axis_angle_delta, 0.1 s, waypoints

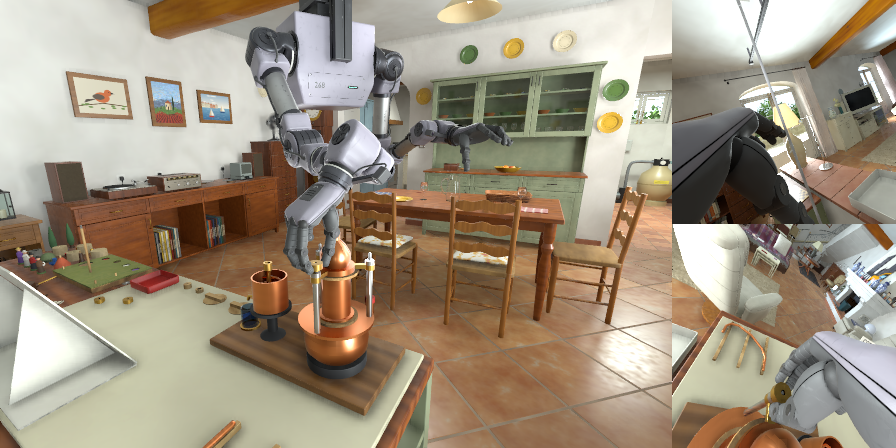R 587 -329 264, 0 1 -100, 19 -98 -1, 23, tips 14 26 124, 22 65 125, 5 64 125, -11 40 61, -27 38 55. L 456 249 426, 66 -26 -71, -75 -13 -65, 96, tips 15 12 123, 26 -105 124, 5 -106 125, -16 -106 122, -40 -102 103. Base. Camera 1072 -551 467, -85 46 -25, 48 88 -1

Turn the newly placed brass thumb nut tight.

right position: -0.1 0.1 0.0; rotation: -0.01 -0.01 1.00 18.6; gripper: 2.9; thumb: 0.0 -0.5 0.0; index: 0.0 0.4 0.0; middle: 0.0 0.3 0.0; ring: 0.0 0.0 0.0; little: 0.0 0.0 0.0
left position: 0.1 0.0 0.0; rotation: 0.46 -0.76 -0.45 0.4
base: 0.0 0.0 0.0
